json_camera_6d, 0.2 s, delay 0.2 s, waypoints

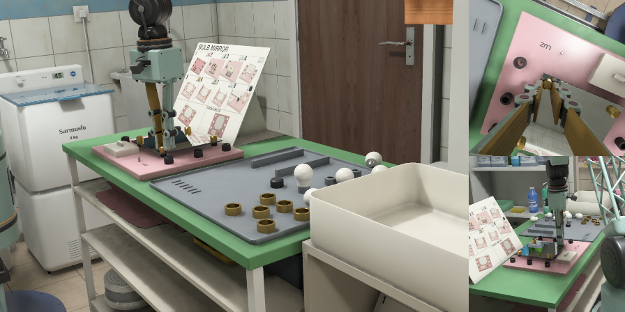R -182 -41 1531, 7 96 27, -74 -13 66, 18. Base. Camera 430, -7 -96 -27
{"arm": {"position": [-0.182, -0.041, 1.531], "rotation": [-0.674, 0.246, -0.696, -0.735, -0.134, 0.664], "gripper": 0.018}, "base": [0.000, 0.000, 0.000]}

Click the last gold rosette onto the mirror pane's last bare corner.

{"arm": {"position": [-0.182, -0.042, 1.530], "rotation": [-0.674, 0.246, -0.696, -0.735, -0.134, 0.665], "gripper": 0.030}, "base": [0.000, 0.000, 0.000]}
